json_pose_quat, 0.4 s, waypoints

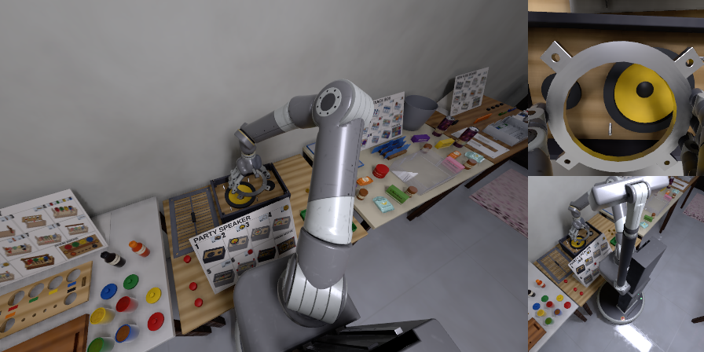R 591 6 198, 0 1 -100, -3 100 1, 152, tips 0 -94 175, 30 95 176, 0 102 171, -30 95 176. Base. Camera 13 131 941, 61 -21 -77, -32 -95 0
{"arm": {"position": [0.591, 0.006, 0.198], "rotation": [0.000, 0.016, -1.000, -0.007], "gripper": 0.152, "thumb": [0.000, -0.094, 0.175], "index": [0.030, 0.095, 0.176], "middle": [0.000, 0.102, 0.171], "ring": [-0.030, 0.095, 0.176]}, "base": [0.000, 0.000, 0.000]}

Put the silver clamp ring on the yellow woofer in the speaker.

{"arm": {"position": [0.589, 0.059, 0.163], "rotation": [0.001, 0.025, -1.000, -0.008], "thumb": [0.000, -0.078, 0.180], "index": [0.030, 0.086, 0.179], "middle": [0.000, 0.096, 0.173], "ring": [-0.030, 0.086, 0.179]}}
